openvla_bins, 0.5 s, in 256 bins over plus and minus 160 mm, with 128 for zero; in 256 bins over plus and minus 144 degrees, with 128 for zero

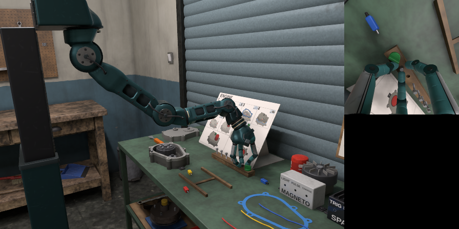R 292 201 1140, 6 97 23, -83 -8 55, 19, tips 0 -17 152, 16 9 152, -15 9 152. Base. Camera 520, -5 -97 -24

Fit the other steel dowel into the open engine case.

128 128 128 128 128 128 14 128 133 128 124 126 128 127 128 128 128 128 128
